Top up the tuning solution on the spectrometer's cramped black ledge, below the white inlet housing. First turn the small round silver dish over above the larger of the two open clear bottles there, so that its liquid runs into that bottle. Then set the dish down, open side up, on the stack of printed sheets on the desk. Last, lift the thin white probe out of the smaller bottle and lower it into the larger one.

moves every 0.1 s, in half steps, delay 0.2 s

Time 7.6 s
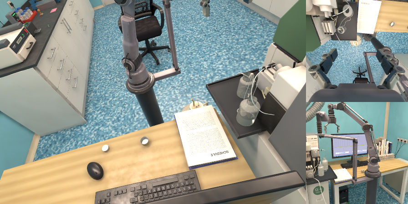C548 R543559374500600500402500481106

hold
R500504500498500499500
R501510498496498498494
R502522496491494496500
R504534495486492492494
R505548493480488490500
R506560492477486488493
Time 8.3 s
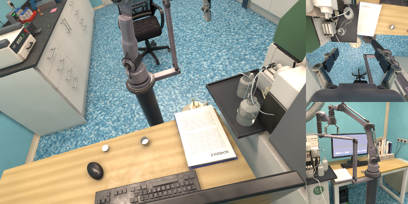C548 R543564374503600494403502477093

R506566492473484487500
R506568492471482486493
R506570490471482486500
R506570490471484486493
R506570490471484486500
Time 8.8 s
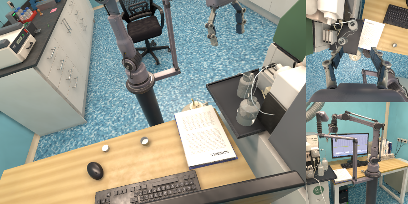C548 R545582371518594471408506462079

R506570492471482486494
R506570490471482486500
R506572490471484486494
R506570490471484486500
R506568490471484486496
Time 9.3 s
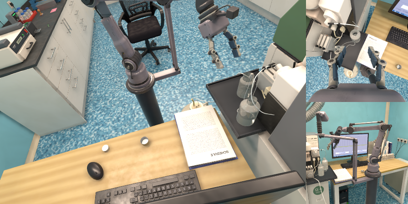C548 R547602368536579451416505446059

R510564487477486488500
R517558481482488490500
R522550474485492494500
R527542468491494496500
R529534467
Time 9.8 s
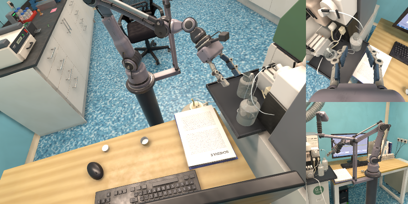C548 R551619363551563441424500435055

R526526470500500500500
R520518478
R512510486
R507506494
hold
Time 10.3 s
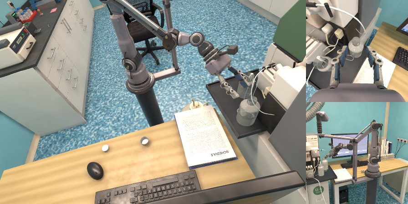C548 R557626356552561440424500434055

R500500500
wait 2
R503502497
R507504494500504500500
R511508489498508499500
R518512484496512498500
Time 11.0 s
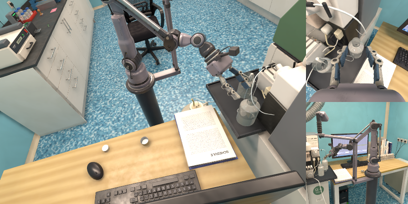C548 R558626355551561440424500435055

R524514480497514497500
R524516480499514497500
R518514482498512499500
R512508488498508499500
R507504494500504500500
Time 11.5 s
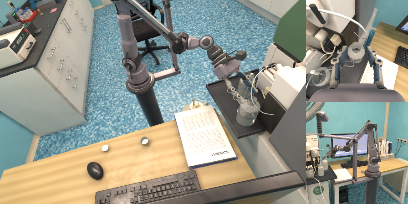C548 R563630350545559433417500444055

R503502499500502500500
hold
R500500500
R500500500500500500467
hold
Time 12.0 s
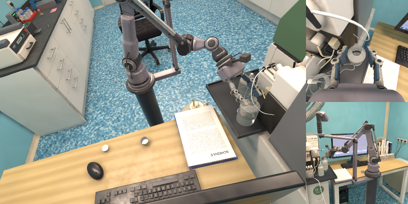C548 R564631349543559431415500447055

hold
hold
hold
hold
R500498500500500500491
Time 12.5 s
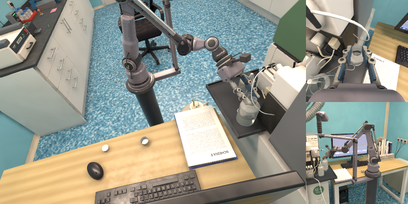C548 R564631349543559431415500447029

R500496500
R497492503
R492492508
R488494514
R485496520
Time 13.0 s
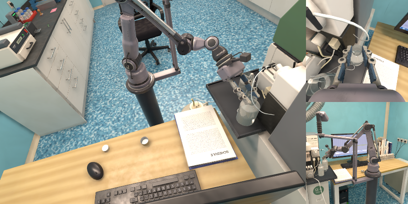C548 R564630350543559432415500447029

R483498521
R483500521
R483500521
R486502518
R489504511
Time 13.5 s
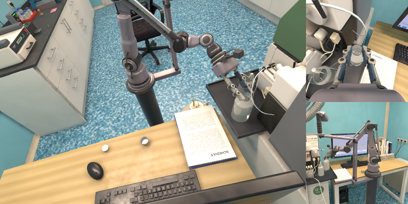C548 R559629355543559431415500447029

R493506506
R498506504
hold
hold
R500504500500500500524
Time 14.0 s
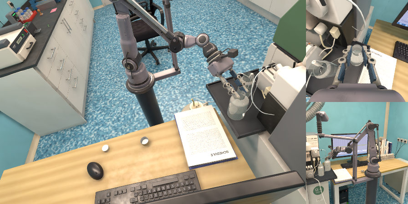C548 R557630357543558431415500447029

hold
hold
hold
hold
hold
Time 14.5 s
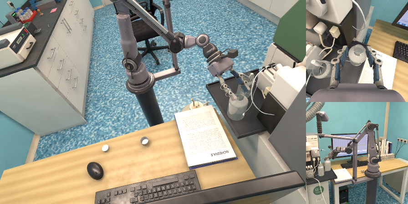C548 R557631357543558431415500447053

R498496504
R494490508
R489484511502500501500
R491486507
hold
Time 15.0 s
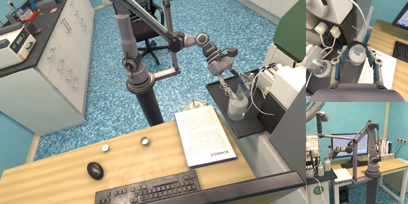C548 R557629359543559431415500447053

hold
R500500500
hold
R499500502500500500515
R497496503504500502500
R492490503507500503500
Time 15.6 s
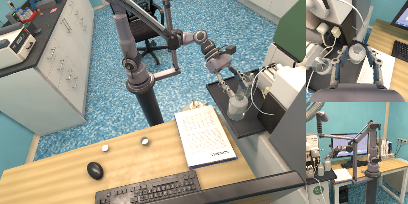C548 R556628359543559432415500447053

R481486503512502507500
R471484503518502510500
R452488501524504510500
R430496497528508512500
R411512491530512511500
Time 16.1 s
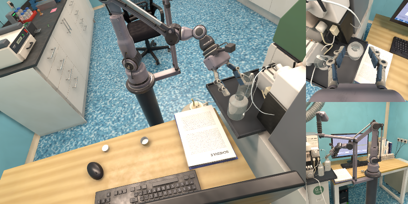C548 R550625360538569439415501448068

R395526486532516511500
R386534483533516509500
R382540481533518509500
R382542481532518511500
R382544481532518511500
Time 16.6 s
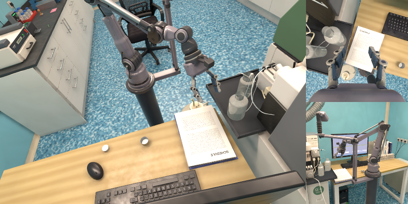C548 R523630357525588459409507460068

R385548480533518509500
R385554480532518511500
R388560482532518511500
R390562482530518511500
R391564480530516512500
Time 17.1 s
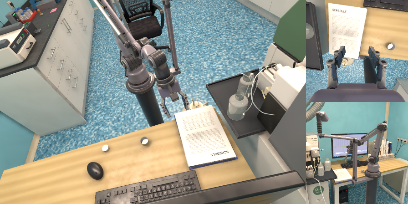C548 R492644352513598485403509478068

R391566480530516512500
R393566481530516512500
R398562484530516512500
R412554487526514511500
R428544490520510508500
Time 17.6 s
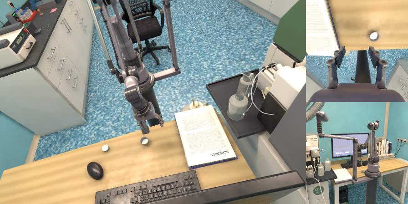C548 R463661348505599512400506495068

R451530493512508507500
R472518495508504506500
R486508496
hold
hold
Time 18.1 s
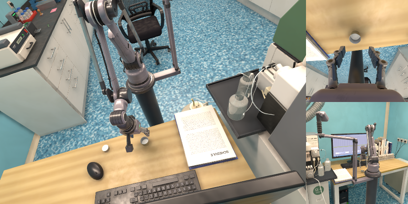C548 R449670346502597526400501503068

hold
R503506497
R508514497
R512526496
R515532495
R510536496
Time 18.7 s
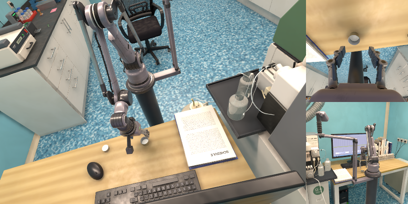C548 R449672345501597526400500503068

R505536498
R503534499
R502530501
R500520500
R500512500
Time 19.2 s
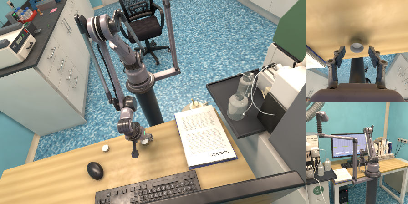C548 R451682344501597526400500503068

R500506500
hold
hold
R500500500500500500461
hold
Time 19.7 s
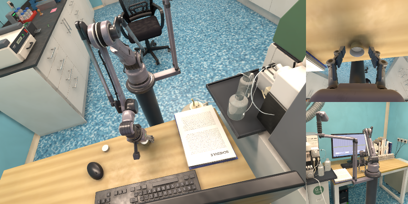C548 R452684345501597526400500503068

hold
hold
hold
hold
hold
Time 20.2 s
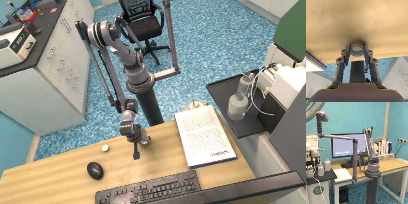C548 R452684345501597526400500503037

hold
R500494500
R500488500
R502478501
R508468501500498500500
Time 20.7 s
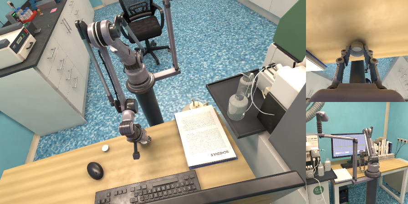C548 R452683344501597526400500503037

R521456502498494499500
R535448504498490499500
R552444505499486497500
R567442506497482497500
R575442508497480497500
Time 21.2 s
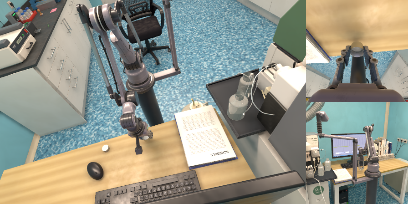C548 R459670345500597525400501496037

R580442510497478497500
R583442509496478494500
R583444509496478494500
R583444509498478495500
R583444509498478495500
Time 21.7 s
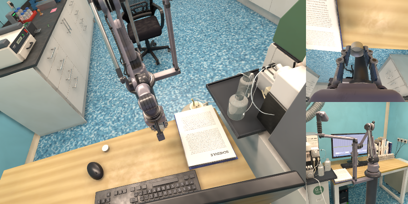C548 R481654347498598521403503476037

R583444509498476495500
R583446509498476495500
R585448510496476494500
R588448508496476494500
R588448508497476497500
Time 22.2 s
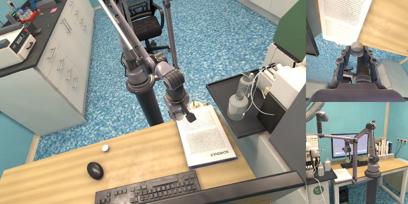C548 R503639350497598518411506455037

R586450508497478497500
R586450508496478494500
R583450509496478494500
R581456508496480494500
R578464506497484492500
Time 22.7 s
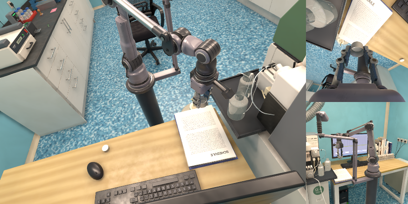C548 R527625352497599514423507436037

R575474503496488488500
R568484503495492487500
R560492501495496487500
R552500500495498485500
R546504500495500485500
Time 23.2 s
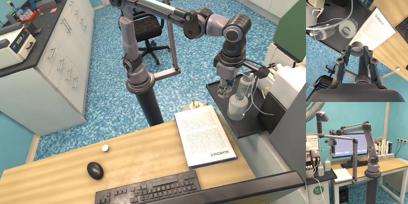C548 R546618353505599509431510428037

R539506499495500487500
R535506499496500490500
R532504501498500490500
R528504501497500492500
R522504500497500492500
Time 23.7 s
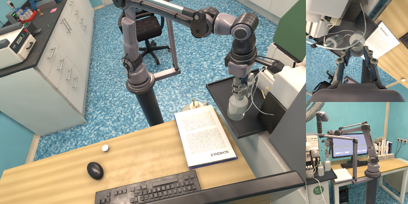C548 R557619353516599506433515427037

R513502499
R509502499499500497500
hold
hold
hold
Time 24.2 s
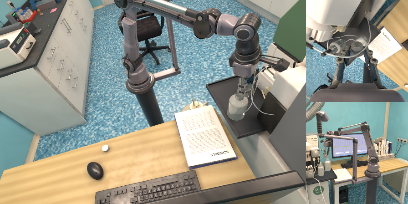C548 R561620353520598504433517427037

hold
hold
hold
hold
hold
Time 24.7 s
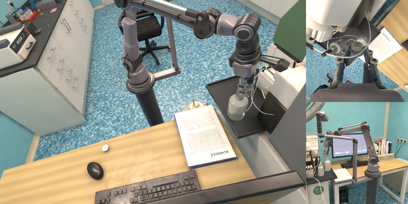C548 R561620353520598504433517427037

hold
hold
hold
hold
hold
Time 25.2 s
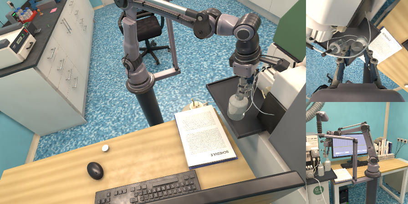C548 R561620353520598504433517427037

hold
hold
R500500500498500495500
R500500500496500488500
R502500501495500485500
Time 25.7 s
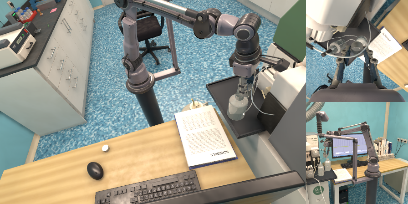C548 R561620353522598503434517427037

R503500499495500487500
R501500498495502487500
R500500500495502485500
R500502500494500484500
R500502500494500484500
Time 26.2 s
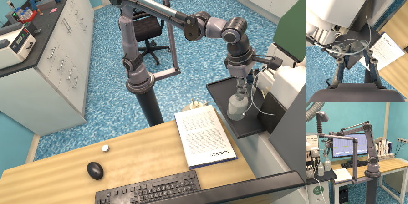C548 R562620353535594498436523427037

R500504500495500485500
R499502502495500487500
R497502501495500487500
R497502501495500485500
R500502500495498485500
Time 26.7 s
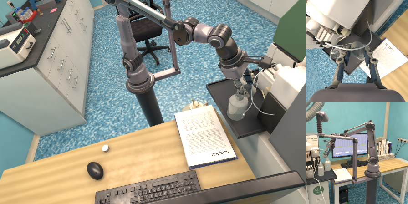C548 R561621353547588493439527425037

R500502500495496485500
R497502501495496485500
R497502501494496484500
R499502502493496486500
R497502501495494487500
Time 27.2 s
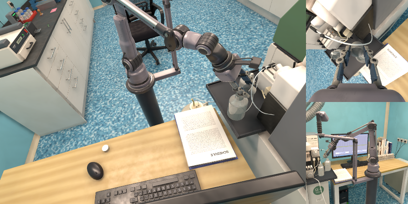C548 R561622353560580491446532422037

R497502501497492486500
R497500501497492486500
R497500501495492485500
R497502503495492485500
R497502503495490485500
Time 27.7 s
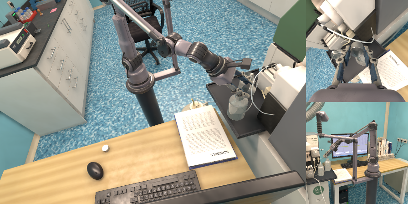C548 R560622354571570492456535417037

R496500500495490485500
R497500501497490486500
R497502501498488484500
R497502501498488484500
R497500503499488487500
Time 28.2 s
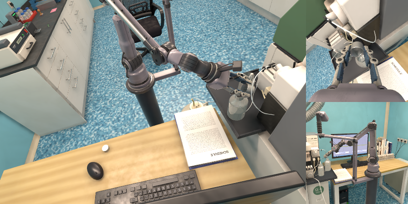C548 R560623354581559497470537412037

R497502503499488487500
R496502500498488484500
R496502500498486484500
R497500501500486485500
R497502501500488485500
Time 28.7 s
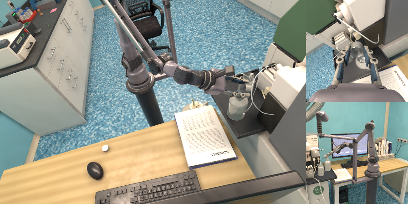C548 R559623354588547506486539409037

R496502498500488485500
R496502498502486486500
R497502501502486486500
R497502501504488486500
R498502499504488484500
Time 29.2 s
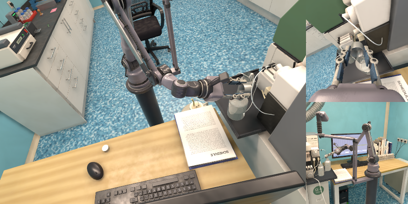C548 R558623355593533518503541409037

R496500498507486483500
R496500498508484482500
R496500498512484477500
R496500498513482473500
R494500498514482471500
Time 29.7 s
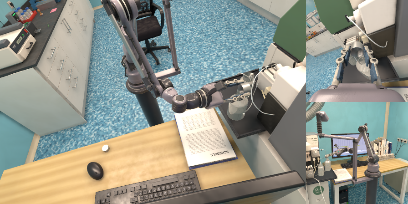C548 R557623354594515532522545413037

R494500498516484472500
R494500498515486474500
R494500498515490474500
R496500498518494473500
R496502500518496473500
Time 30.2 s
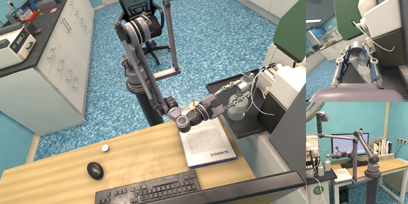C548 R555623353588485544546547425037

R496502500514496478500
R496502498510496482500
hold
R500500500502500496500
hold
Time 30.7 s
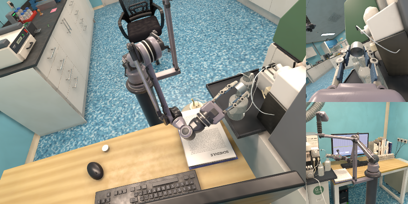C548 R554623353582464544557546432037

hold
R496498498501500509500
R491496496501500518500
R482494492501502529500
R474494489501502539500
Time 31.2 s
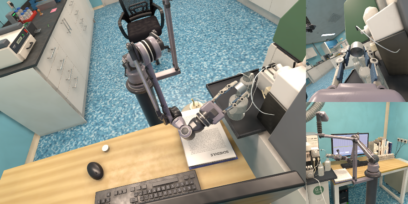C548 R553623353584469544554549432037

R468494489500502546500
R463496489501504548500
R456500490503506549500
R450504490506508548500
R444508489508510549500
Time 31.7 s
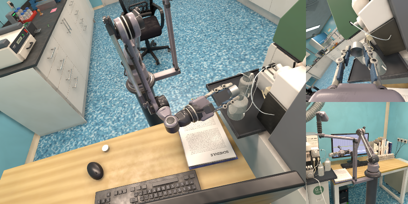C548 R544622350591506541526568431037

R441512491509510547500
R440514492509510547500
R445516492508510549500
R455524494506508548500
R467538497503504549500
